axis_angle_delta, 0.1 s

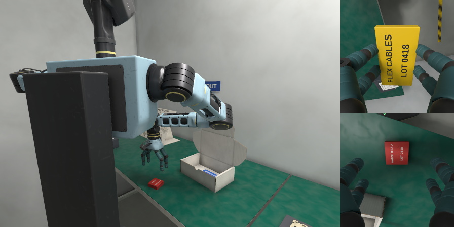R 285 -52 937, 0 0 -100, 24 97 0, 93, tips 19 -55 131, 19 55 131, -19 54 131, -19 -55 131. L 327 291 1172, 0 0 -100, -72 69 0, 48, tips 19 32 130, 19 -32 131, -19 -32 131, -19 32 131. Base. Camera -434 -380 1337, 93 32 -19, 32 -95 -2

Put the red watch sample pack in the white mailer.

right position: 0.0 0.0 -0.9; gripper: 9.4; thumb: 0.0 0.0 0.0; index: 0.0 -0.1 0.0; middle: 0.0 -0.1 0.0; ring: 0.0 0.1 0.0
left position: 0.0 0.0 0.0; gripper: 3.3; thumb: 0.0 -1.6 -0.3; index: 0.0 2.5 -0.7; middle: 0.0 2.5 -0.7; ring: 0.0 -2.4 -0.7
base: 0.0 0.0 0.0
